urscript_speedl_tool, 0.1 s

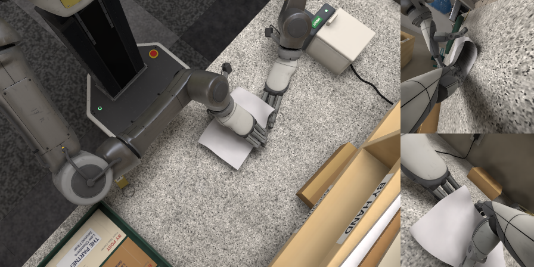R 101 938 243, -8 100 5, 84 9 -53, 104, tips 6 -36 117, 25 137 116, 7 138 117, -12 139 113. L 241 962 333, 35 89 -29, 57 5 82, 37, tips 31 -105 100, 29 -154 104, 5 -162 115, -19 -156 105. Camera 953, -1 97 23, 100 1 0

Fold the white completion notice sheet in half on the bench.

speedl(in_tool([0.004, -0.021, 0.016, 0.00, 0.00, 0.00]), a=5) # right
rq_move(0) # right
set_thumb([0.000, 0.000, 0.000]) # right
set_index([0.000, 0.000, 0.000]) # right
set_middle([0.000, 0.000, 0.000]) # right
set_ring([0.000, 0.000, 0.000]) # right
speedl(in_tool([0.000, 0.000, 0.000, 0.00, 0.00, 0.00]), a=5) # left
rq_move(159) # left
set_thumb([0.000, -0.010, 0.000]) # left
set_index([0.000, 0.000, 0.000]) # left
set_middle([0.000, 0.000, 0.000]) # left
set_ring([0.000, 0.000, 0.000]) # left
